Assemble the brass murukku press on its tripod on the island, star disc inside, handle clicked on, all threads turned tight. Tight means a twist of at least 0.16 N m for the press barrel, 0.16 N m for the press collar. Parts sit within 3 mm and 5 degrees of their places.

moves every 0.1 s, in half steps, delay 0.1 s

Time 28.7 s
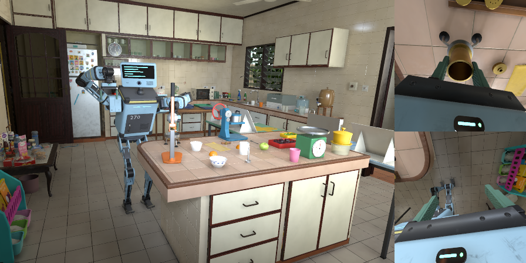C512 R326556780499600500416499446110e260520816 L454620800500600500599500514051e479556872

L499500498502608499500
L499500498502608499500
L498500497500608500500e500508497
L498500497500608500500
L498500497500608500500
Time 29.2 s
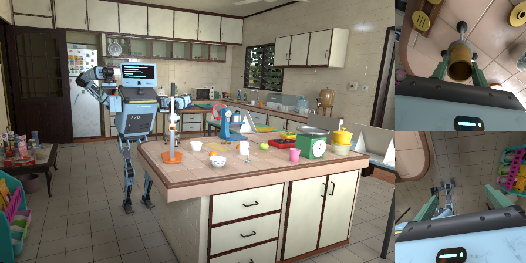C512 R326556780499600499416499446110e260520816 L454620800500600500557500418051e480560872

L498500497500606500500
L496500498500606500500
L497500500501608502500e499504498
L497500500503608500500
L497500500503608500500
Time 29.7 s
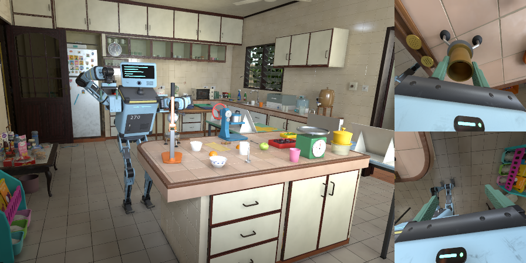C512 R326556780499600500416499446110e260520816 L454620800500600500462500408051e480562872

L497500500503608500500
L497500500503608500500
L497500500502608499500e499502498
L497500500502606499500
L497500500502608499500
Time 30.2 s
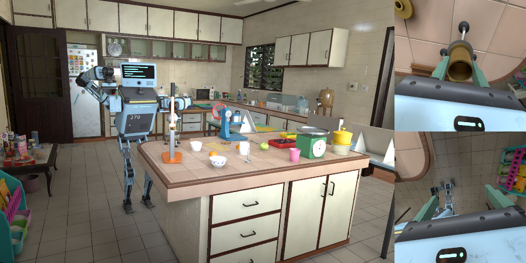C512 R326556780499600499416499446110e260520816 L454620799500600499402500482051e481565872

L497500500502584499500
L497500500502542499500
hold
hold
L497500500502498499510
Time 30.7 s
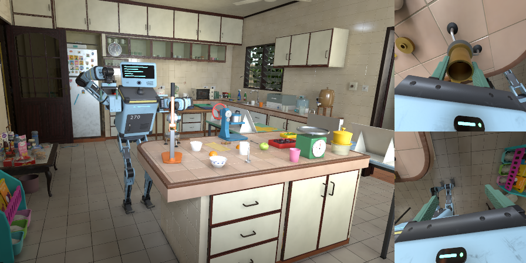C512 R326556780499600500416499446110e260520816 L454620800500600500402500521051e481566872

hold
hold
hold
L503500500500492500500
L503500500499456498500
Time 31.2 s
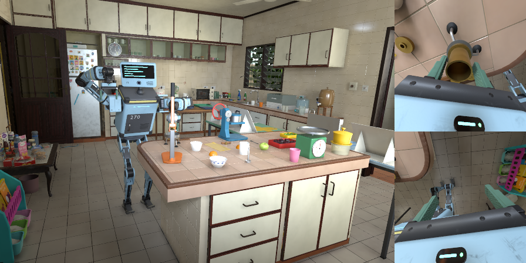C512 R326556780499600500416499446110e260520816 L454620799500600500402500518061e480566871

L500500500499416498500
L500500500500396500500e499488498
L500500500500392500500
L500500500500392500500
L500498500497394500500
